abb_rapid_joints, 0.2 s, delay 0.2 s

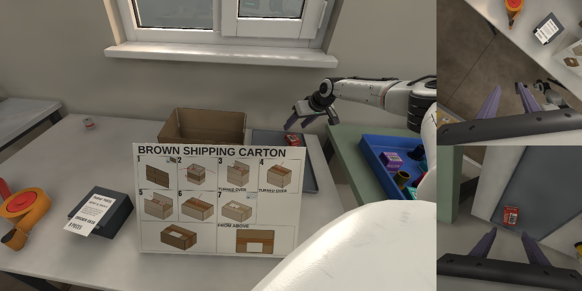R joints 83 76 -107 50 107 -42 -4, 497 -744 89, 44 -21 -87, 43 90 0, 70. L joints 109 60 -81 110 109 -110 -124, 389 280 337, 0 0 -100, 2 -100 0, 49. Torso joints 380. Base. Head -38 40. Camera 137 -52 579, 60 -47 -65, -61 -79 0
T_ROB_R: MoveAbsJ [83.3,75.9,-107.1,49.6,106.8,-42.1,-4.2], vmax, fine, tool0;
T_ROB_R: g_MoveTo 69.7;
T_ROB_L: MoveAbsJ [109.1,59.5,-80.6,110.5,109.0,-110.2,-123.8], vmax, fine, tool0;
T_ROB_L: g_MoveTo 48.8;
Set_torso [380.3];
Set_base [0.0,0.0,0.0];
Set_head [-37.8,40.2];

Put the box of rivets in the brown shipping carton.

T_ROB_R: MoveAbsJ [76.5,74.5,-106.5,48.3,111.2,-36.9,-6.1], vmax, fine, tool0;
